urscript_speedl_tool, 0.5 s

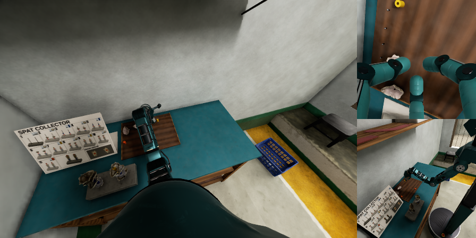R -203 631 515, -7 96 27, 5 28 -96, 20, tips 0 -18 152, 16 9 152, -15 9 152. Base. Camera 785, 0 77 64, 100 0 0

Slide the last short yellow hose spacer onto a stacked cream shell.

speedl(in_tool([0.070, -0.140, 0.102, 0.03, -0.01, 0.09]), a=5)
rq_move(218)
set_thumb([0.000, 0.000, 0.000])
set_index([0.000, 0.000, 0.000])
set_middle([0.000, 0.000, 0.000])
set_base([0.000, 0.000, 0.000])
